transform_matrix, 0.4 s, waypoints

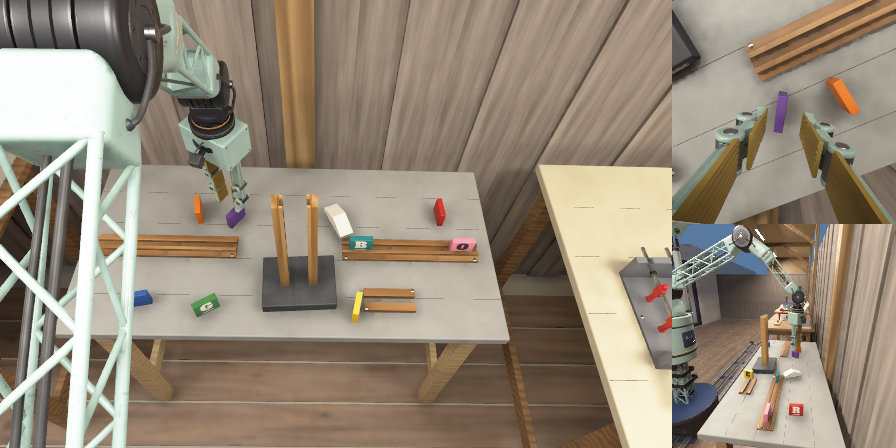R 948 9 96, 0 0 -100, 54 84 0, 45. Base. Camera 232 -202 1017, 57 -4 -82, -2 -100 4
matrix: -0.839 0.545 0.004 0.948 0.545 0.839 0.000 0.009 -0.003 0.002 -1.000 0.096; gripper: 0.045
base: 0.000 0.000 0.000

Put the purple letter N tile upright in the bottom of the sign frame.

matrix: -0.838 0.546 -0.001 0.944 0.546 0.838 0.002 0.004 0.001 0.001 -1.000 0.056; gripper: 0.005
